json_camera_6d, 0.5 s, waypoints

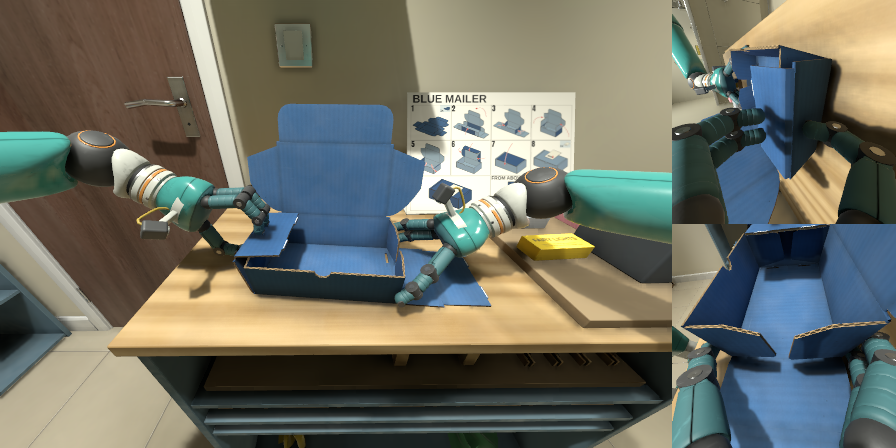R 94 63 380, -85 46 26, 1 -48 88, 126, tips 0 -81 142, 12 82 142, -12 76 146. L -123 24 366, 84 47 27, -54 66 52, 36, tips 0 27 129, 12 -26 131, -12 -26 131. Base. Head 0 31. Camera 277, 0 -85 -52
{"right": {"position": [0.094, 0.063, 0.380], "rotation": [-0.525, -0.749, -0.404, 0.010, -0.480, 0.877], "gripper": 0.126, "thumb": [0.000, -0.081, 0.142], "index": [0.012, 0.082, 0.142], "middle": [-0.012, 0.076, 0.146]}, "left": {"position": [-0.123, 0.024, 0.366], "rotation": [-0.067, 0.583, -0.810, -0.541, 0.661, 0.520], "gripper": 0.036, "thumb": [0.000, 0.027, 0.129], "index": [0.012, -0.026, 0.131], "middle": [-0.012, -0.026, 0.131]}, "base": [0.000, 0.000, 0.000], "head": [-0.002, 0.549]}

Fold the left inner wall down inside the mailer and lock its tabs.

{"right": {"position": [0.082, 0.062, 0.378], "rotation": [-0.522, -0.767, -0.373, 0.079, -0.478, 0.875], "gripper": 0.126, "thumb": [0.000, -0.074, 0.146], "index": [0.012, 0.078, 0.144], "middle": [-0.012, 0.071, 0.147]}, "left": {"position": [-0.113, 0.021, 0.363], "rotation": [-0.067, 0.580, -0.812, -0.559, 0.652, 0.512], "gripper": 0.035, "thumb": [0.000, 0.027, 0.129], "index": [0.012, -0.026, 0.131], "middle": [-0.012, -0.026, 0.131]}, "base": [0.000, 0.000, 0.000], "head": [0.000, 0.548]}
